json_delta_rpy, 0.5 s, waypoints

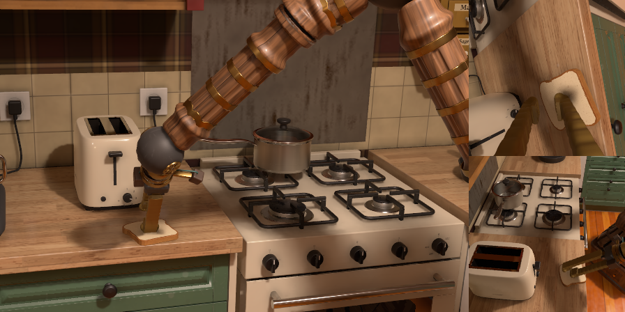R 913 63 45, 46 -54 -71, -45 54 -71, 30. Camera -18 1401 692, 45 -84 -29, -88 -48 3

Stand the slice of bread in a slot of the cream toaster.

{"arm": {"position": {"x": -36.7, "y": 25.6, "z": 0.0}, "rotation": {"roll": -0.2, "pitch": 0.6, "yaw": -14.5}, "grip": 0.22}}
